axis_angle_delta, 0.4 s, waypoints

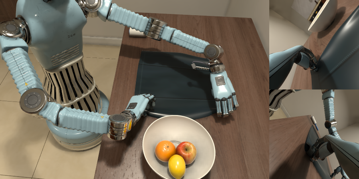R 592 107 19, 27 36 -89, -63 77 13, 16, tips 15 75 127, 25 109 127, 7 105 127, -11 104 122, -28 107 107. L 790 365 19, 20 20 -96, -78 63 -3, 15, tips 16 -77 127, 24 -108 127, 6 -108 126, -11 -106 122, -28 -108 106. Camera 980 -269 824, -49 40 -77, 64 77 0

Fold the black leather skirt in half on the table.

right position: -0.2 0.1 -0.5; rotation: -0.95 0.10 0.29 0.3; gripper: 0.0; thumb: 0.2 1.6 -0.8; index: -0.1 -1.4 -0.2; middle: 0.0 -0.9 -0.1; ring: 0.0 -0.6 0.0; little: 0.0 -0.6 0.0
left position: -0.1 0.3 -0.5; rotation: -0.73 -0.69 0.00 7.9; gripper: 0.1; thumb: 0.2 -1.4 -0.7; index: -0.1 1.4 -0.2; middle: 0.0 0.9 -0.1; ring: 0.0 0.6 0.0; little: 0.0 0.6 0.0
